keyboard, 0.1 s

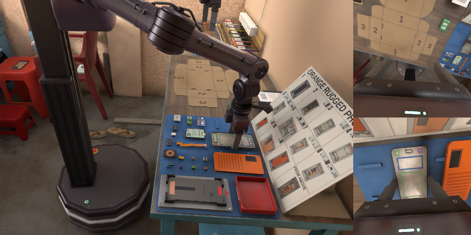R 242 586 676, 0 100 0, -4 0 -100, 76. L 149 293 1056, 0 100 0, 16 0 -99, 110. Base. Camera 607, 4 60 80, 100 -6 0

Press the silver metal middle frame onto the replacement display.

R> r5 x10
